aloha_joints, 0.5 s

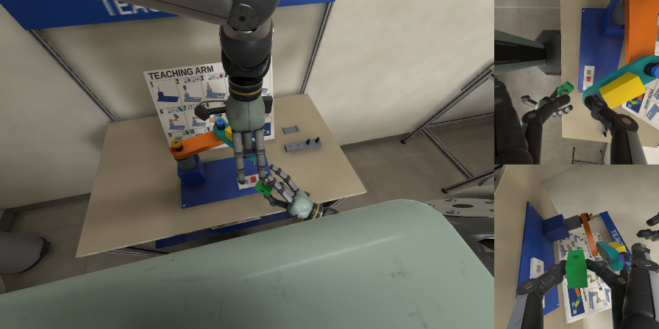R joints 27 72 -116 131 54 19 41, 316 -123 966, 68 74 0, 17 -16 97, 20, tips 0 -19 145, 23 87 141, 0 18 146, -23 78 145. L joints 129 0 -102 106 -69 39 15, 374 -66 1135, -8 5 -100, 100 -4 -8, 21, tips 0 21 145, 23 -102 130, 0 -18 147, -23 -100 131. Torso joints 776. Base. Camera 118 -17 1487, 49 -11 -86, -22 -98 0
[2.246, 0.008, -1.777, 1.842, -1.209, 0.687, 0.254, 0.17, 0.000, 0.021, 0.145, 0.023, -0.102, 0.130, 0.000, -0.018, 0.147, -0.023, -0.100, 0.131, 0.475, 1.261, -2.021, 2.294, 0.943, 0.323, 0.718, 0.15, 0.000, -0.019, 0.145, 0.023, 0.087, 0.141, 0.000, 0.018, 0.146, -0.023, 0.078, 0.145, 0.776, 0.000, 0.000, 0.000]

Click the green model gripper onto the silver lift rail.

[2.209, -0.053, -1.797, 1.751, -1.203, 0.599, 0.795, 0.04, 0.000, 0.012, 0.145, 0.023, -0.102, 0.130, 0.000, -0.009, 0.147, -0.023, -0.103, 0.129, 0.425, 1.246, -1.962, 2.217, 1.029, 0.312, 1.550, 0.04, 0.000, 0.001, 0.136, 0.023, 0.087, 0.141, 0.000, -0.014, 0.130, -0.023, 0.078, 0.145, 0.778, 0.000, 0.000, 0.000]
